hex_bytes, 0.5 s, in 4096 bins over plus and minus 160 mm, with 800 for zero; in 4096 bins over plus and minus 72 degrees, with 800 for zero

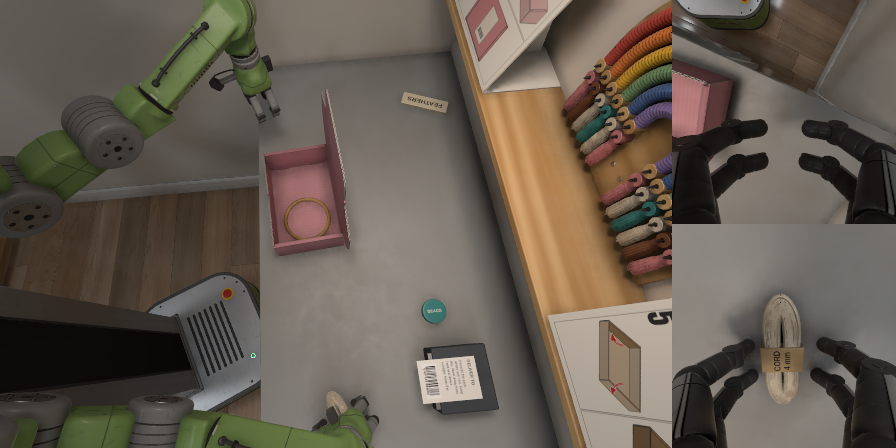R -4 783 -141, -2 100 4, -86 0 -51, 63, tips 18 -37 147, 18 42 147, -18 37 147, -18 -37 147. L -199 681 562, 0 100 0, -46 0 89, 30, tips 19 23 130, 18 -23 130, -18 -23 130, -18 23 131. Base. Camera 799, -2 94 35, 100 2 0

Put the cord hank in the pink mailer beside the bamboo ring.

8008008008008008009498008598018008297FA8007A8801800858801800800800800800800C36800800800800800800800800800800800800800800800
